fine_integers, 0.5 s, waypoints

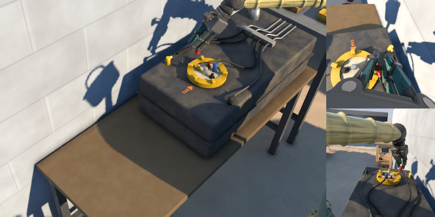R 787 -425 335, 47 34 -82, 59 -81 0, 19. Base. Camera 503 867 1349, 20 -65 -73, -94 -35 5
78702,-42511,33468,-26890,-8847,-8544,1916,0,0,0

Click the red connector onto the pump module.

71203,-43109,33465,-26870,-8863,-8418,0,-8,0,2
